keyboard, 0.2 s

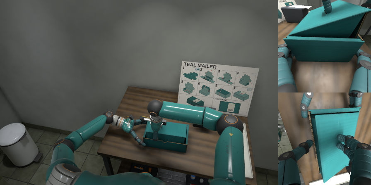R 47 883 701, 5 98 22, 23 -22 95, 58, tips 0 -37 146, 12 37 147, -12 37 146. L -6 955 758, 91 34 -23, -25 1 -97, 126, tips 0 82 141, 12 -81 142, -12 -81 143. Base. Camera 1791, -4 65 76, 100 6 0

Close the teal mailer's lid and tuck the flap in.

R> x2 index 0 -1 0
